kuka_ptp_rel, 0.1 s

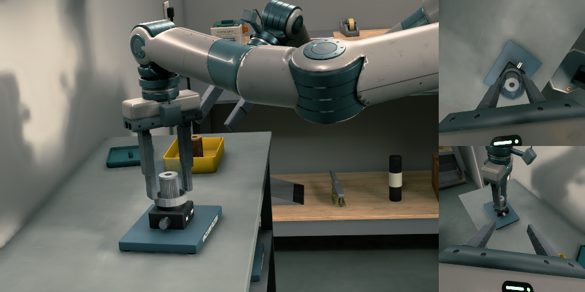R joints 46 31 -34 123 -132 85 20, 655 -100 168, 59 47 -65, 62 -78 0, 89. L joints 80 9 -73 60 -106 98 164, 747 52 88, 0 0 -100, -90 -44 0, 57. Torso joints 707. Camera 675 1282 520, -2 -96 -28, -100 4 -7

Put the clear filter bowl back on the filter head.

L: PTP_REL {A1 0.35, A2 -0.10, A3 -0.79, A4 -0.39, A5 0.73, A6 -0.32, A7 -10.38}
L: GRIP(47.0)
